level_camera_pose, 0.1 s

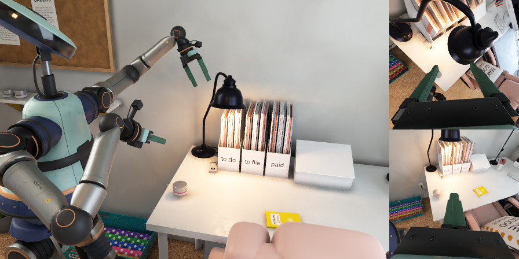R -110 480 1013, 51 53 68, 80 -1 -60, 0. L 30 407 1477, 44 87 -21, 64 -47 -61, 80. Camera 892, 0 40 92, 100 0 0
R472620503551553568580499440000 L507602619544587479564453439080

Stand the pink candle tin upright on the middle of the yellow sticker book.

R473620503 L505605617544586473552452429080
